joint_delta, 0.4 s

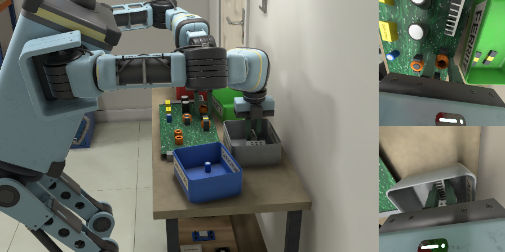R joints 125 28 -113 84 -81 72 -29, 568 -167 11, -1 -1 -100, 99 -13 0, 15. L joints 120 17 -100 100 90 -81 -16, 462 23 35, 0 0 -100, 99 -15 0, 28. Torso joints 395. Base. Camera 129 -1362 660, 18 88 -44, 98 -21 -2

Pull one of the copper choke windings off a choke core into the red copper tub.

R517502500506513510500515 L532519530513536466490472
